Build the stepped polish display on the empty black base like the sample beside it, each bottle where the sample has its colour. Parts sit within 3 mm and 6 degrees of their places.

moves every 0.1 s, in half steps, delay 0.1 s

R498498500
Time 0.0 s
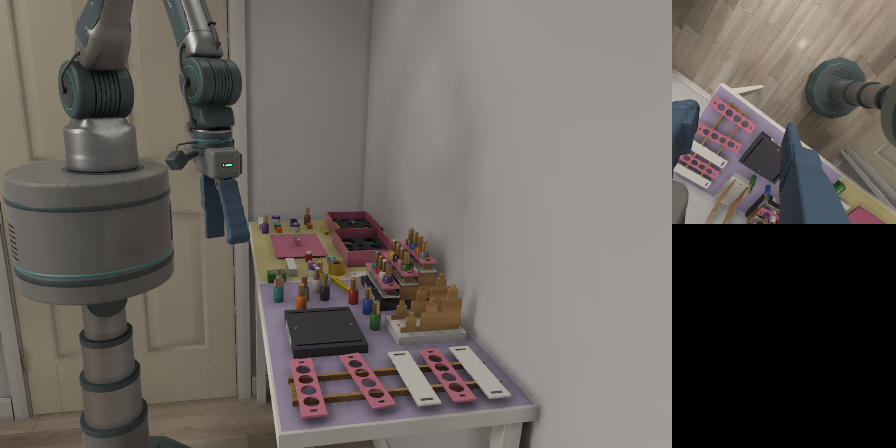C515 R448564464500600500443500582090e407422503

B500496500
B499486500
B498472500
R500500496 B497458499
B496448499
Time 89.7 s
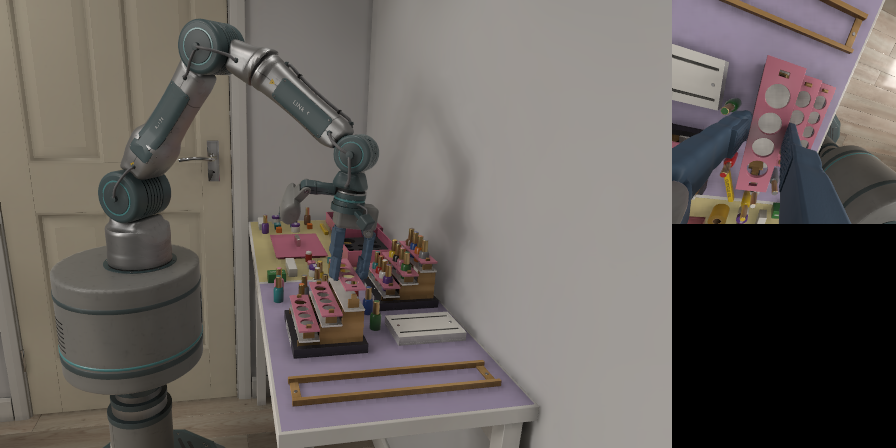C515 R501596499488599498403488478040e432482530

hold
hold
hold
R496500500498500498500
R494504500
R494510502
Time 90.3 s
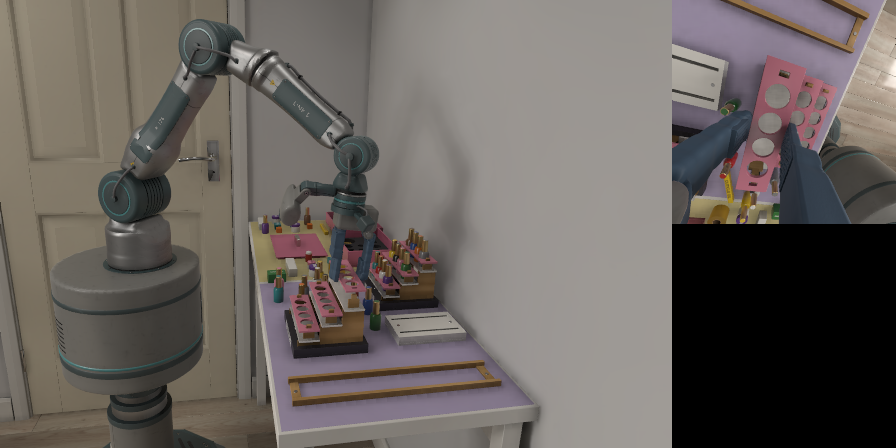C515 R501596499488599498403488478040e432482530

R496514500
R498516500
R498516500
hold
R498502500
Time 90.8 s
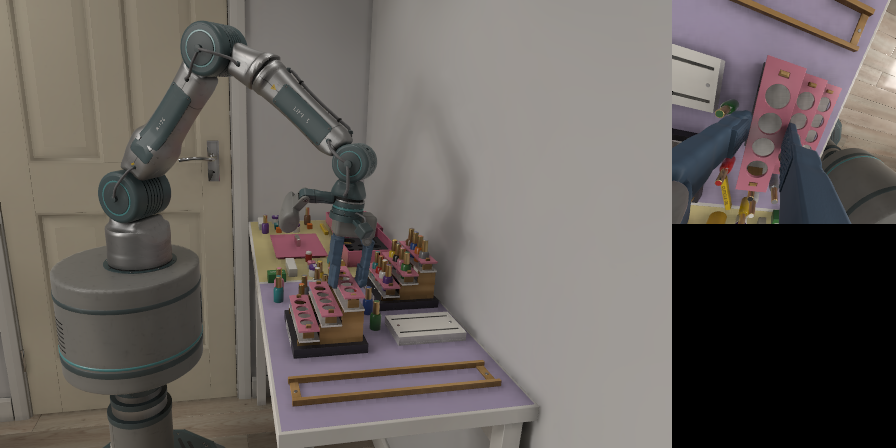C515 R500600499489599497403488478040e433483530

hold
hold
R498496500500500500510
R498496500500500500507
hold
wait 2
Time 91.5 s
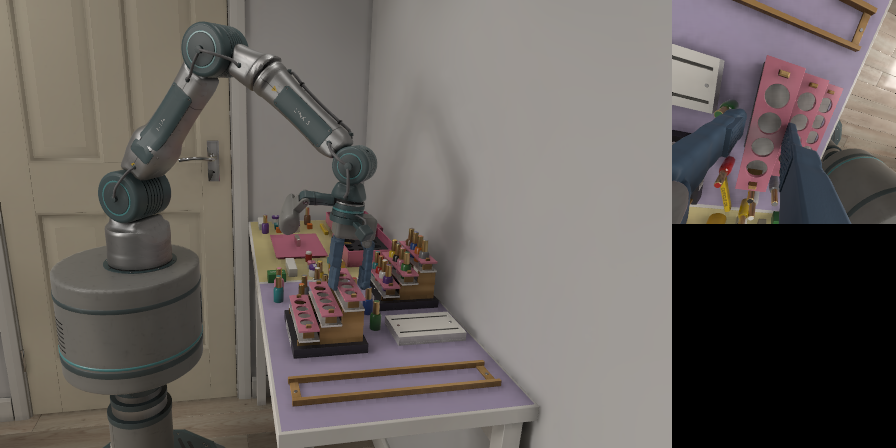C515 R500601499489599497403488478047e434484529

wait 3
R496484500
R494472500
R492466501
R490472507
R476478524
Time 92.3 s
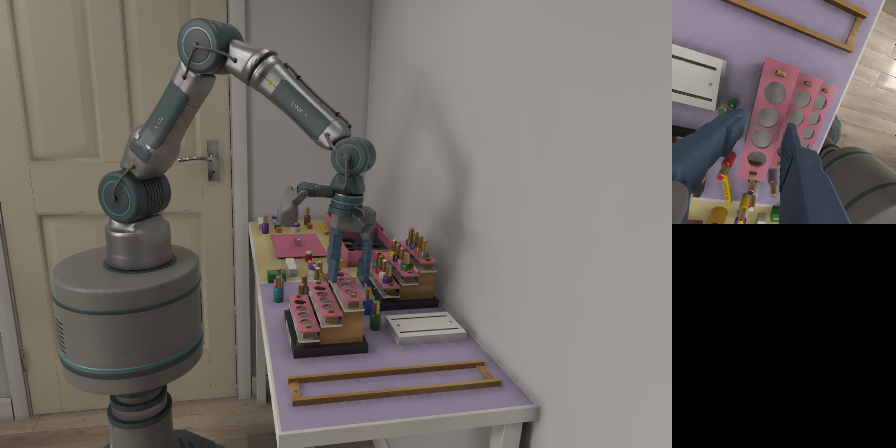C515 R500596499489599497403488478047e431482530

R457482543500500498483
R437488563500500496500
R423494574502500494500
R420500580
R420504580504500496500
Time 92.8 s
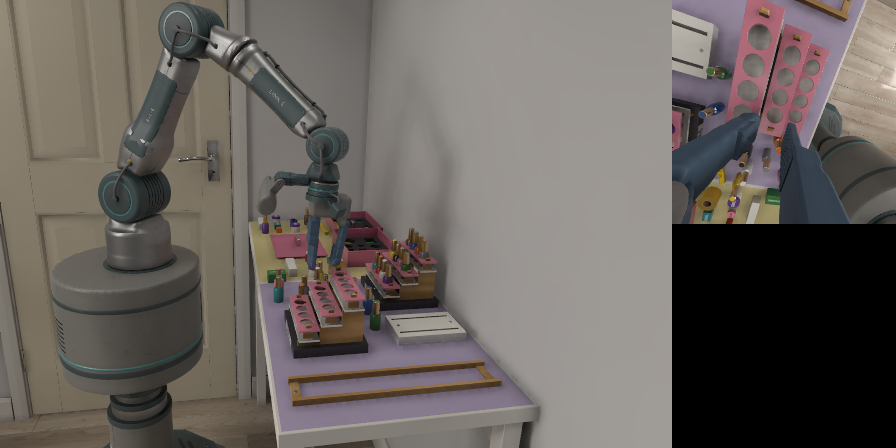C515 R486594513492600497403492478030e420474537

R422510580
R422516580504500496500
R427528574
R437538563502500498500
R455544546
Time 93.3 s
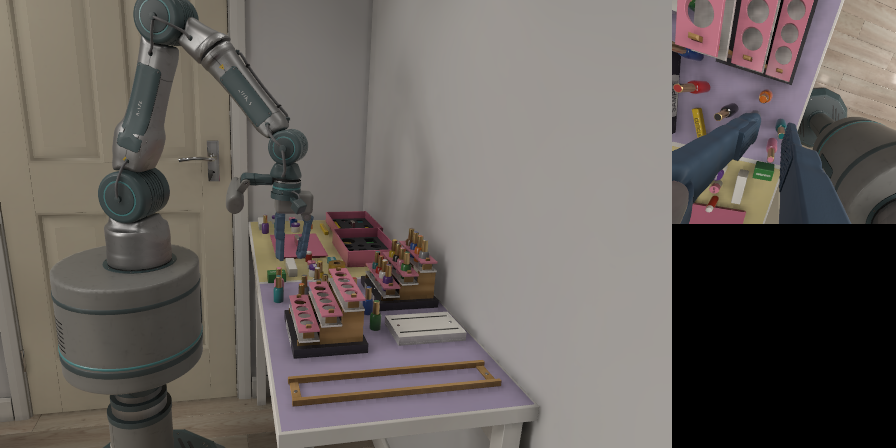C515 R467599533496600498402495478030e404468546

R470544528
R483534513
R492522505
R498508502
hold
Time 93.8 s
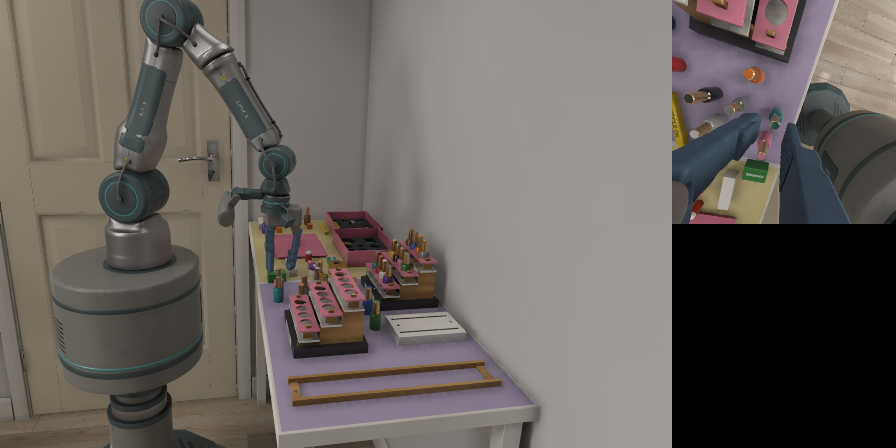C515 R462608538496600499403495478030e407468547

R498498500
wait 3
R498512500
R500528500502500498500
R502536500
R502530500
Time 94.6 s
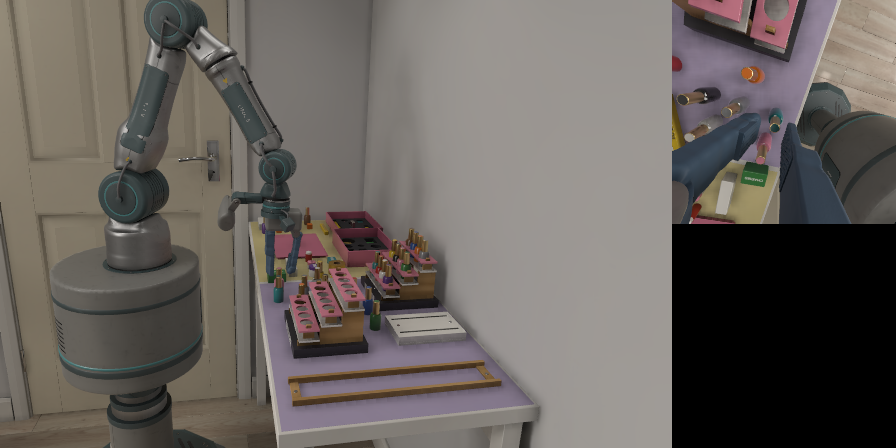C515 R463611538496600499402496478030e410469546

R502520502
R500512502
hold
hold
hold
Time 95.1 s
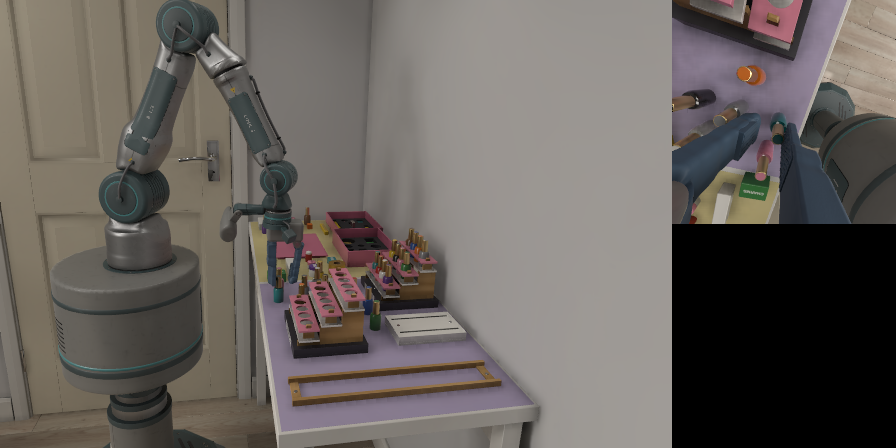C515 R464616538496600500402496478030e415471546

R498498500500500500470
hold
hold
hold
hold
hold
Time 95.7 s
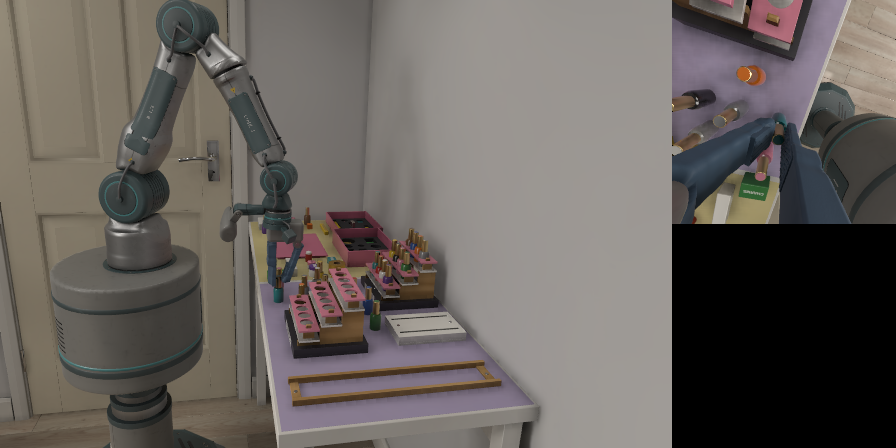C515 R464616538496600500402496478013e415471546

hold
hold
R498472500
R500444496
R508420479
R521416456
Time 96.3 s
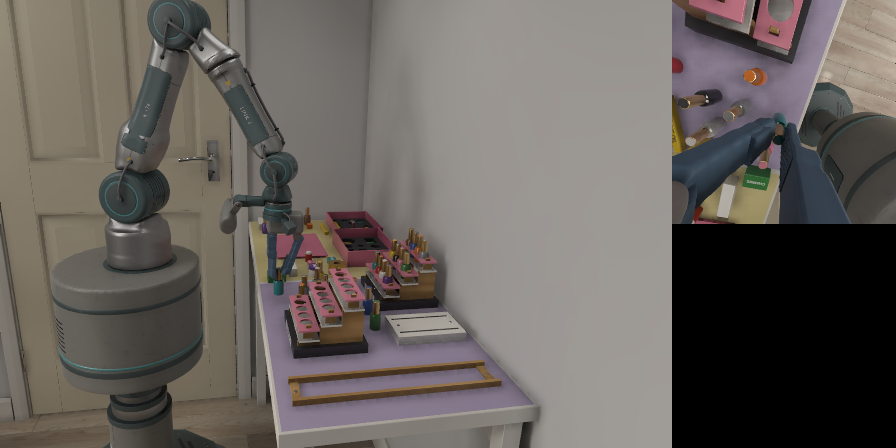C515 R464607536497600500402497478013e407469546

R535430431
R543450412
R549474406
R545490410
R537504427
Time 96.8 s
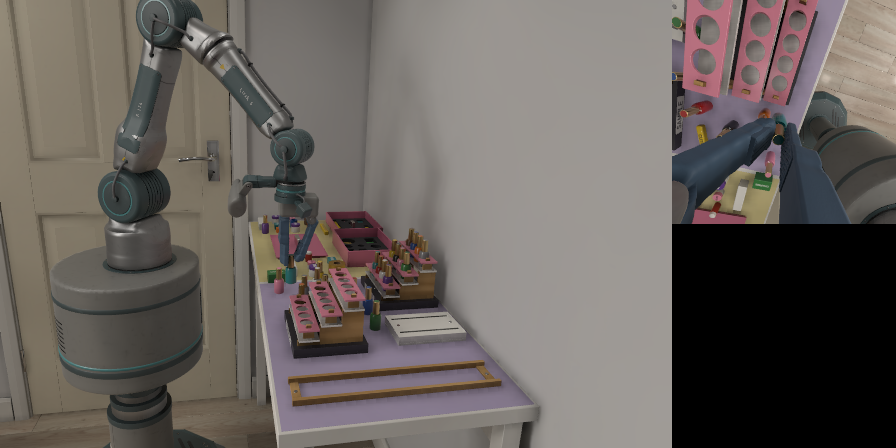C515 R475596516496600501403496478013e410470540

R526512444
R514516467
R505516486
hold
hold
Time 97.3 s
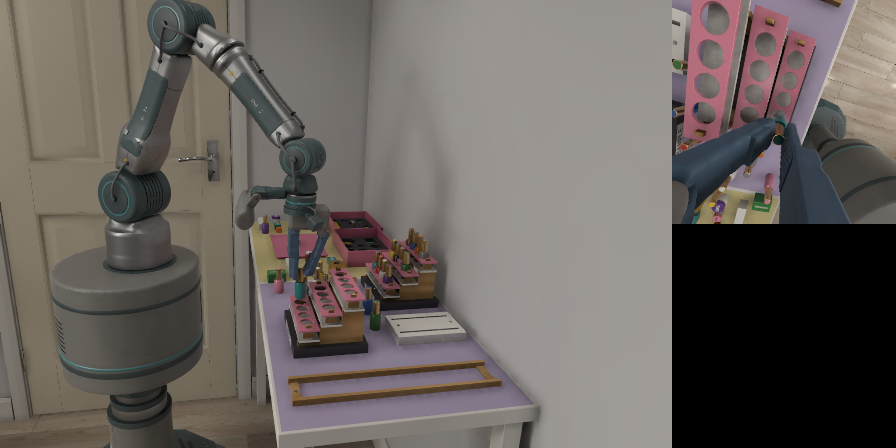C515 R479600508496600500402496478013e415473535

hold
R498498500
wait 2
R498502500498502500500
R498506500498502502500
R498510502
